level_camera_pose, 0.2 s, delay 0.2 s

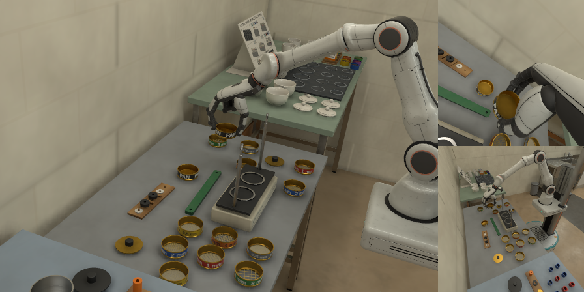R 98 743 1616, 0 100 0, -92 0 39, 73, tips 22 20 177, 33 113 178, 9 115 178, -14 61 79, -31 60 73. Base. Camera 1688, 4 45 89, 100 -9 0
R525686654500600500408500539073t500500500i500500500m500500500r500500500l500500500 B500500500

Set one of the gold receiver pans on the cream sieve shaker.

R527682639501600500417501556058t501517498i499491499m500490498l501500500
